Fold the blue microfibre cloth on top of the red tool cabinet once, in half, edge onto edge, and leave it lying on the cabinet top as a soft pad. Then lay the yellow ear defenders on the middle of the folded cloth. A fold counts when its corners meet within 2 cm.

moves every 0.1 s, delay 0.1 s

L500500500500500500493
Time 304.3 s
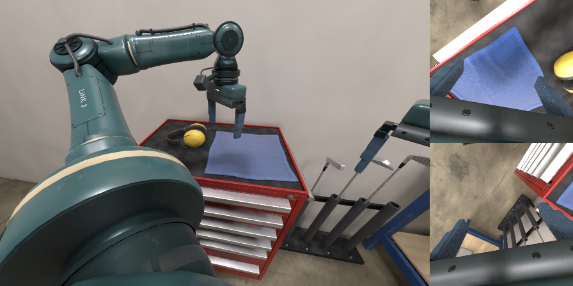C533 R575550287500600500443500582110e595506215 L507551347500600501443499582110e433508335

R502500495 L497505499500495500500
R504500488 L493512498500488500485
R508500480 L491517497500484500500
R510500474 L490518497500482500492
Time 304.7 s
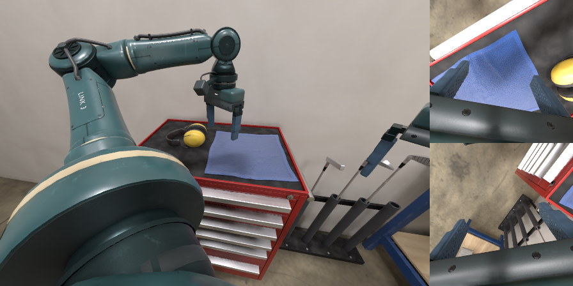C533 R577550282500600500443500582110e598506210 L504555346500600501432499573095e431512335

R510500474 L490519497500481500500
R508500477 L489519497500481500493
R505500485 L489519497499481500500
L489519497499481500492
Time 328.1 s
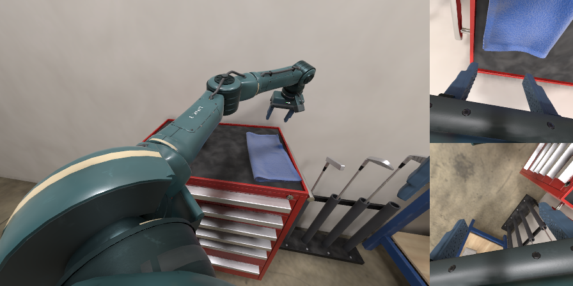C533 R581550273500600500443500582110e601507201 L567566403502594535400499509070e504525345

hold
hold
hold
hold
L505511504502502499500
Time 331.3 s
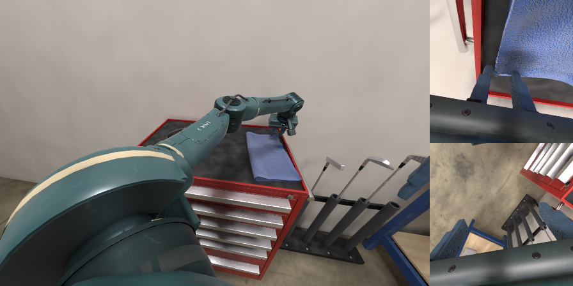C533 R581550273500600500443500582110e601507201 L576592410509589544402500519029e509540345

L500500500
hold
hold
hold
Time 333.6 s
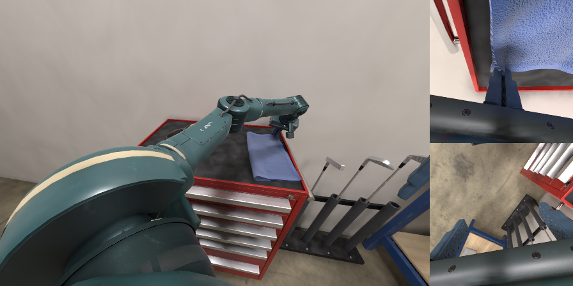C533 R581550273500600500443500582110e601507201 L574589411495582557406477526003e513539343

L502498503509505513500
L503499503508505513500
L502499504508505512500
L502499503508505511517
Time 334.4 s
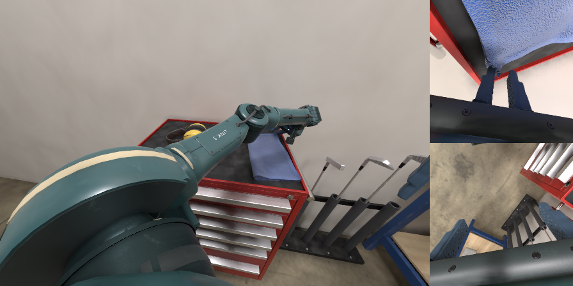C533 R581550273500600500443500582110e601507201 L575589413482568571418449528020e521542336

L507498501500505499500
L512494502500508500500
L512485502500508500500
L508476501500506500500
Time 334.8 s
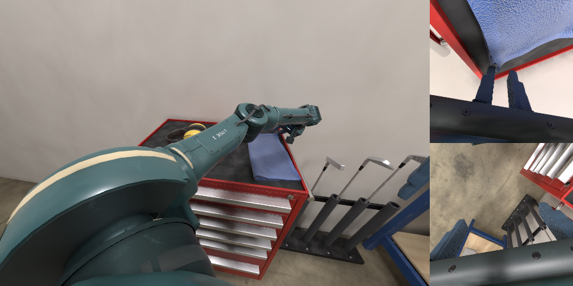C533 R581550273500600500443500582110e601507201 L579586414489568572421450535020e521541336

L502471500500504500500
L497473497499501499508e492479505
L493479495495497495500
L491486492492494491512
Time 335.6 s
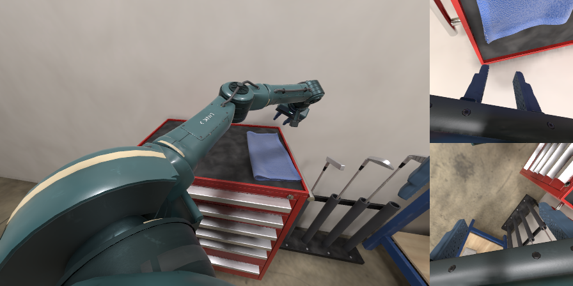C533 R581549273500600500443500582110e601507201 L574571408498580559410473534042e508528344

L488492489489492489500
L489492489489493489507
L489492490490493489500
L490493490491493490500
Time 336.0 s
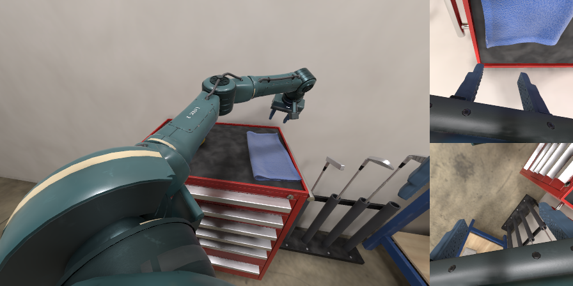C533 R581549273500600500443500582110e601507201 L569568404506588547404493526056e498526348

L494495494494495494500
hold
L500501500500500500500
L500501500
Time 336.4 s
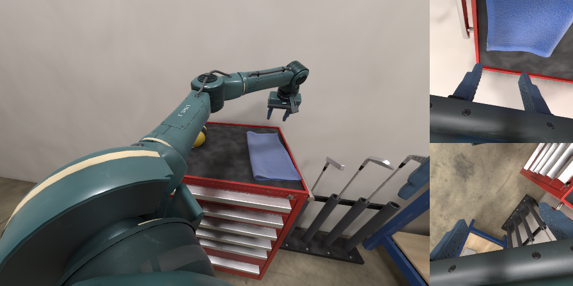C533 R581550273500600500443500582110e601507201 L568566402509590543403500522056e495526349

hold
L498500500
L489500501499501500500
L477500502497502500500
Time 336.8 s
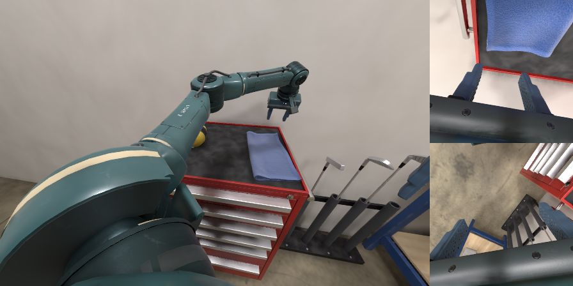C533 R581550273500600500443500582110e601507201 L567566402509590543403499523056e493526349

L463500502496502499500e461499509
L453500502495503499500
L447500503495504500500
L445500503494504500500
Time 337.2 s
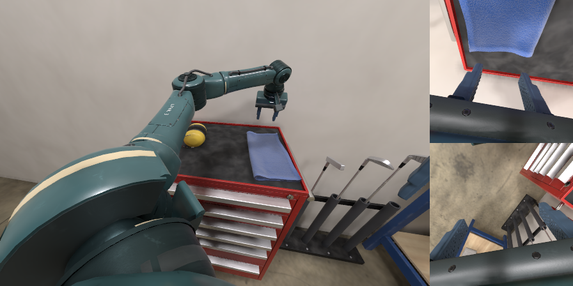C533 R581550273500600500443500582110e601507201 L551566403512592537404502527056e474527353

L445500502494503500500
L446499502494503500500
L446499503494504500500
L446500503494504501500
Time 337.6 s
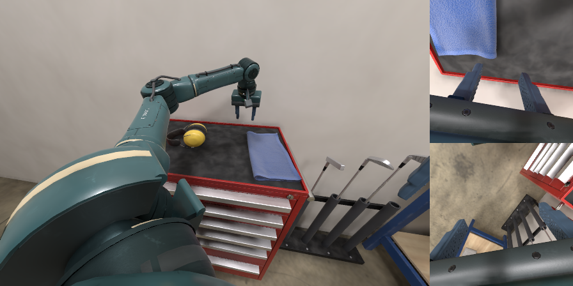C533 R581550273500600500443500582110e601507201 L528566403515595529405505532056e454532352

L445500503495503501500
L445500502495503501500
L445499503494503500500
L445499503494504500500
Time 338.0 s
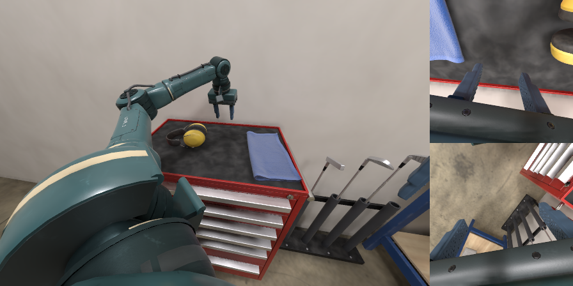C533 R581550273500600500443500582110e601507201 L504566404516597521407507536056e440538348

L445500503494503501500
L445500502494503501500
L446499502495503501500
L445499502495504501500
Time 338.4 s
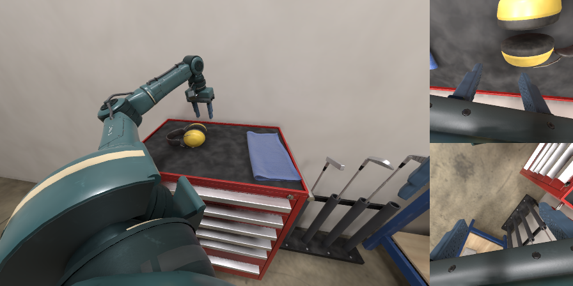C533 R581550273500600500443500582110e601507201 L478566405517598511409511541056e431542344

L445501503494504501500
L446504503494503501500
L447507502495503501500
L449509502495503501500
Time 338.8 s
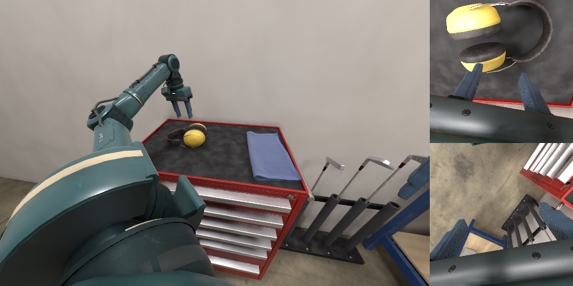C533 R581550273500600500443500582110e601507201 L456568406517599503412514545056e426545341

L458509502496503501500
L470508502497502501500
L484505501
hold
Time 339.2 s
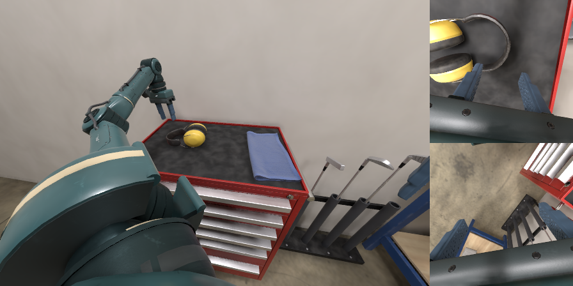C533 R581550273500600500443500582110e601507201 L442571407516599497413516547056e425545340

hold
hold
hold
hold
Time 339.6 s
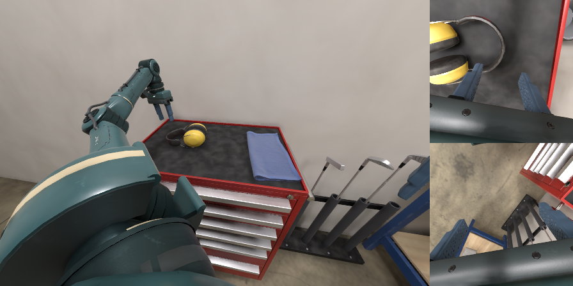C533 R581550273500600500443500582110e601507201 L442571407516599498413515547056e425546340

L502500500
hold
hold
L500500501
hold
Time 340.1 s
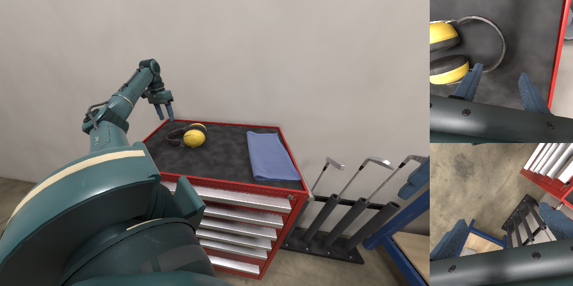C533 R581550273500600500443500582110e601507201 L442571407516599498413515547056e425545340

L500502499
L498508495500496501500
L497516491500493501500
L498525490500492500500
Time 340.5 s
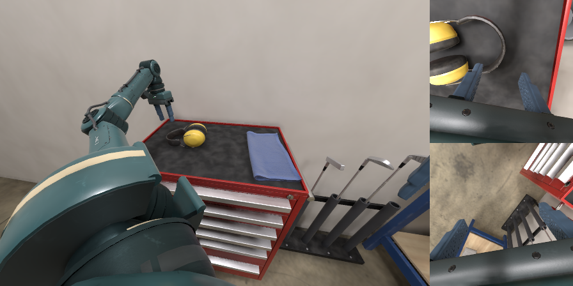C533 R581550273500600500443500582110e601507201 L442574405515599499411514543056e422547338

L500531491500493500500
L502534495
L504533498
L504526499
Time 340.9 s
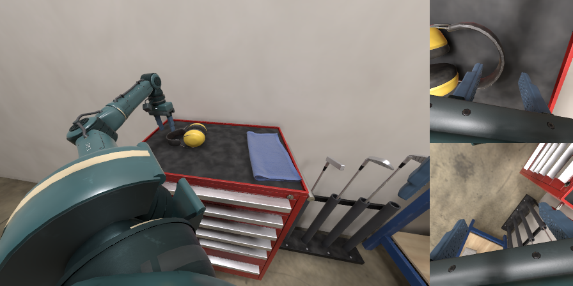C533 R581550273500600500443500582110e601507201 L443588403515599500408514537056e417551333

L503519499
L501509500
hold
L500500500
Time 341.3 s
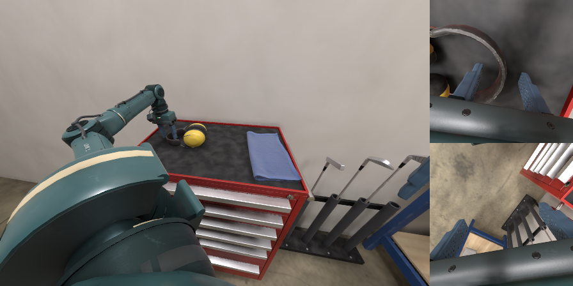C533 R581550273500600500443500582110e601507201 L443593402515599500408514537056e416551332

L500500500500500500460
L500500500500500500460
L500500500500500500460
L500500500500500500460
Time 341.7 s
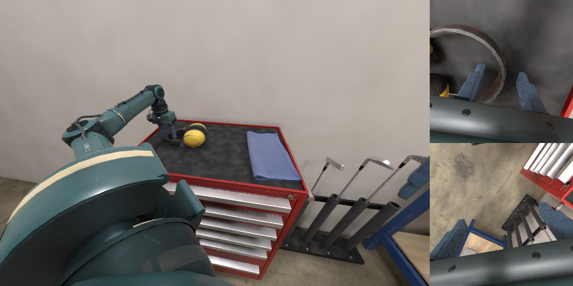C533 R581550273500600500443500582110e601507201 L443593402515599500408514537040e416551332

L500500500500500500464
hold
hold
hold
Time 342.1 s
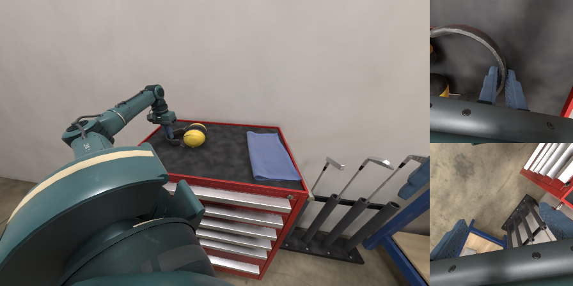C533 R581550273500600500443500582110e601507201 L443593402515599500408514537010e416551332

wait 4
L499500500
hold
hold
hold
L502491497500499499500e500505499
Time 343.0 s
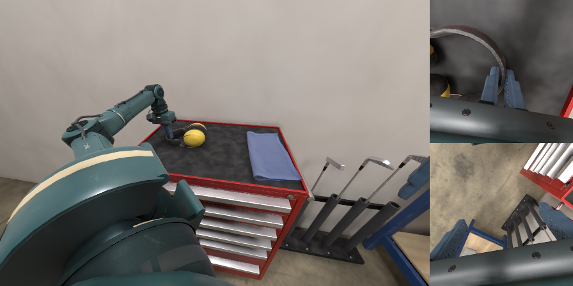C533 R581550273500600500443500582110e601507201 L443593402515599499408514537010e416551332

L506480492500497498500
L513468487501495496500
L519462483501493495500
L529468480500489496500e496497496
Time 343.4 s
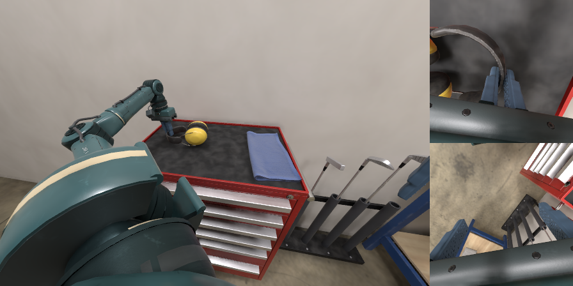C533 R581550273500600500443500582110e601507201 L447584398518598501407516532010e415553331

L537480479500486497500
L543490480500483498500
L545495480500482498500
L545500480500481498500
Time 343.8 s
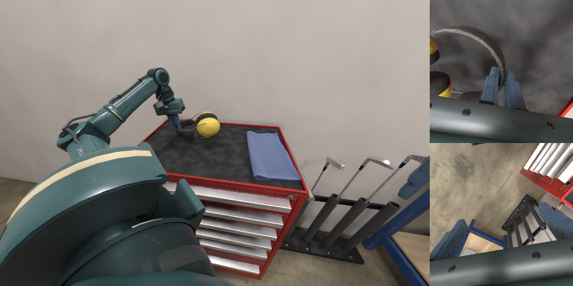C533 R581549273500600500443500582110e601507201 L462576390519598506402518511010e415551331

L546500481500481498500
L546500481500481498500
L545500481500481498500
L545500481500481498500
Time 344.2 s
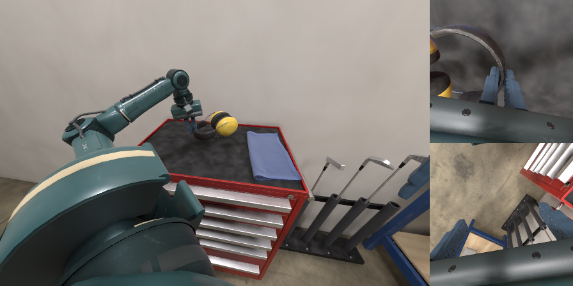C533 R581549273500600500443500582110e601507201 L481576382517598511403518483010e419548335

L545499481500481499500
L545499481501481499500
L544499481501481498500
L544499480501481498500
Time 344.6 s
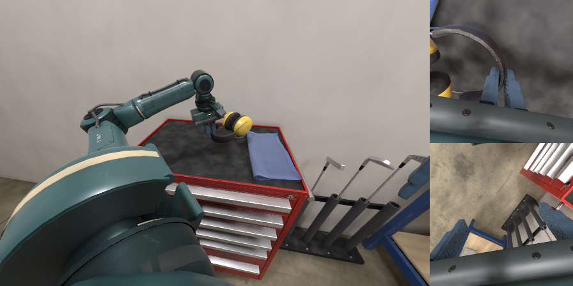C533 R581549273500600500443500582110e601507201 L502576373512598516413518454010e429544342

L544499481501482498500
L545499481501481499500e536484517
L545500481501481499500
L544499481501481498500
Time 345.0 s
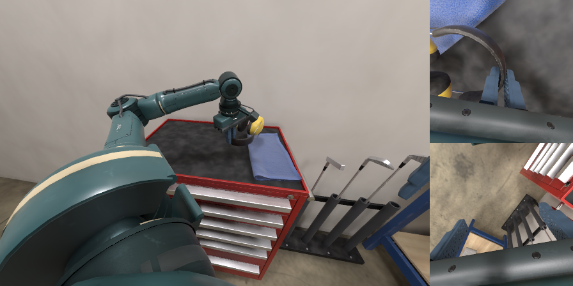C533 R581549273500600500443500582110e601507201 L521576365508598519429518432010e445537350

L544500480501481498500
L544501480501481498500
L543504481501482499500
L537514483501488499500e541493502
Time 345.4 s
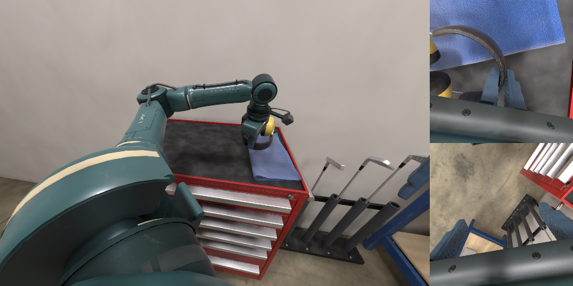C533 R581550273500600500443500582110e601507201 L540577357503598520450519415010e465533354

L529522487501495499500
L518522492
L509517496
L503509498
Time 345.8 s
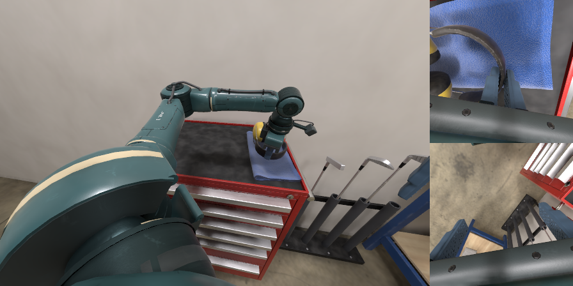C533 R581549273500600500443500582110e601507201 L548584353502598520454519413010e474534354

hold
hold
hold
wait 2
L500498501
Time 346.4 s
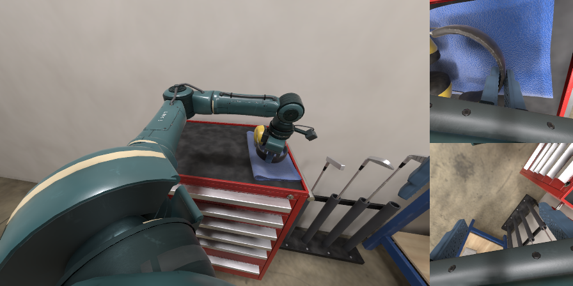C533 R581549273500600500443500582110e601507201 L548586353502598520454519413010e474534354

L500497501
L500498500
hold
hold
hold
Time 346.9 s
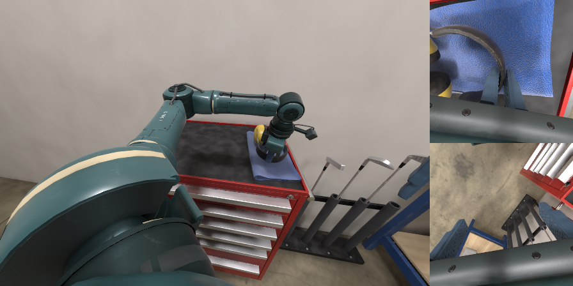C533 R581549273500600500443500582110e601507201 L548586353502598520454519413010e474534354

L500502500
L500504500
L500505500
L500505500
L500505500
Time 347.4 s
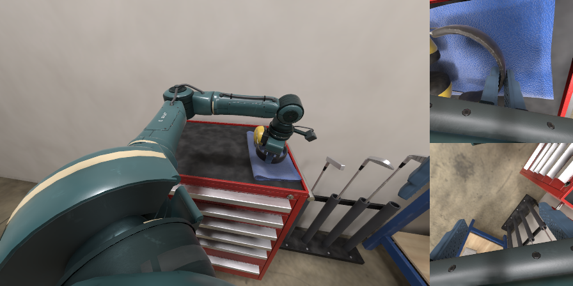C533 R581549273500600500443500582110e601507201 L548588353502598520454519413010e474535354

L500505500
L500505500
L500505500
L500505500
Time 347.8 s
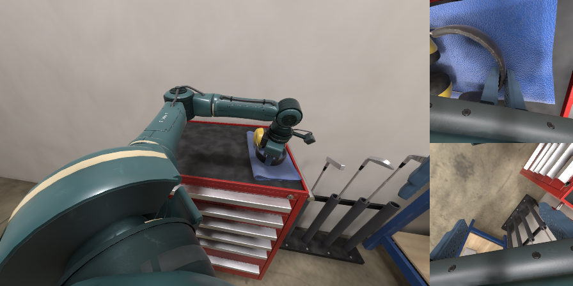C533 R581549273500600500443500582110e601507201 L549590353502598521454519413010e474536354

L500499500
hold
hold
hold
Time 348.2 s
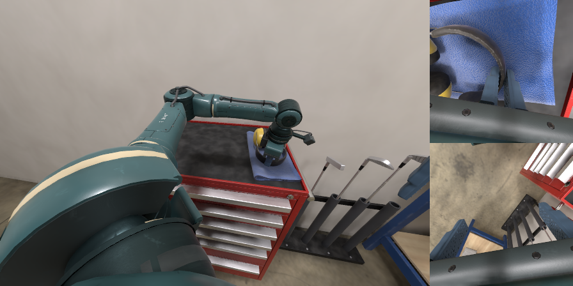C533 R581549273500600500443500582110e601507201 L548590353502598520454519413010e474536354

hold
hold
L500500500500500500540
L500500500500500500540
L500500500500500500540
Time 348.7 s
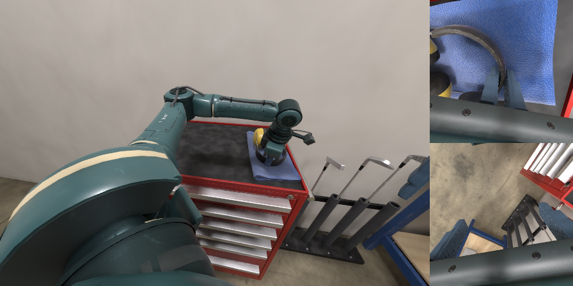C533 R581549273500600500443500582110e601507201 L549590353502598520454519413023e474536354

L500500500500500500533
hold
hold
hold
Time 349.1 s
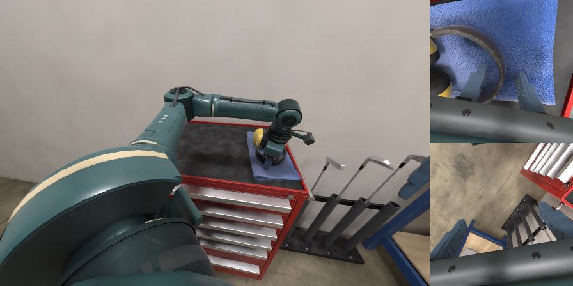C533 R581549273500600500443500582110e601507201 L549590353502598520454519413054e474536354

hold
L500498500
L499488498
L499476495
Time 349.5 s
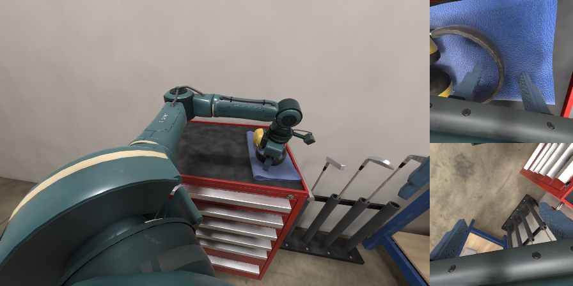C533 R581549273500600500443500582110e601507201 L548588353502598520454519413056e474535354

L499465493
L499459492501500500507
L498456491
L496456491500500500518e502481496
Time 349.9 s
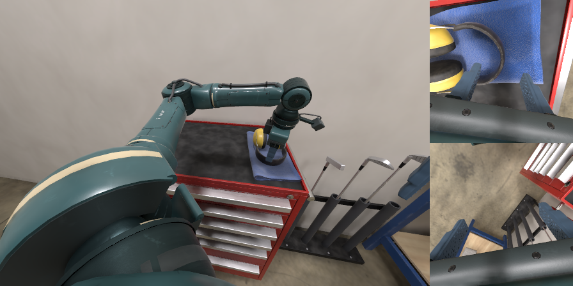C533 R581549273500600500443500582110e601507201 L548569349503598521454520413067e475530353

L494458491e500482496
L493461491500499501516e499480495
L494469493e498479494
L495476495e496480494
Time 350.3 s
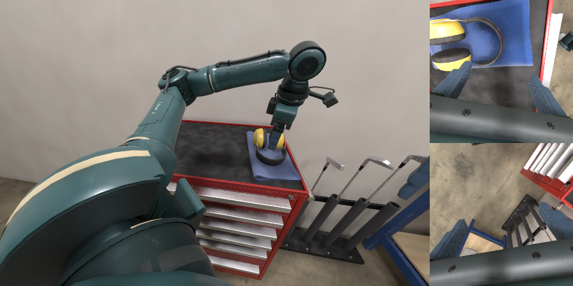C533 R581550273500600500443500582110e601507201 L545556346502598521455519413088e475521351

L497488498500500500500e496488496
hold
L500500500
L500500500
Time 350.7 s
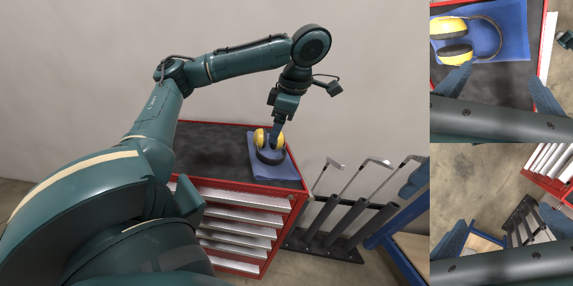C533 R581549273500600500443500582110e601507201 L544552345502598521455519413088e474518350

hold
hold
hold
hold
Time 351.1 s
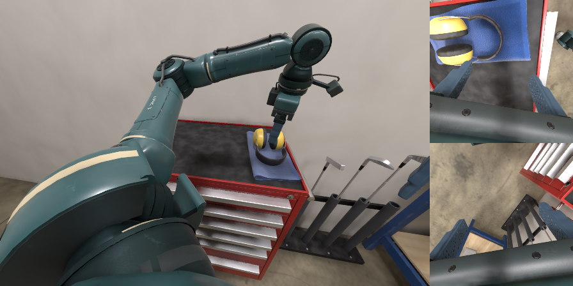C533 R581549273500600500443500582110e601507201 L544552345502598521454519413088e474518350

hold
hold
hold
hold
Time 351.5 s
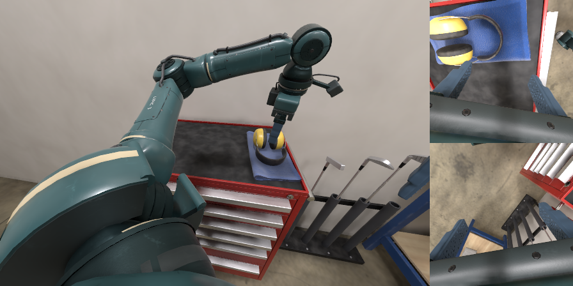C533 R581549273500600500443500582110e601507201 L544552345502598521454519413088e474518350

done
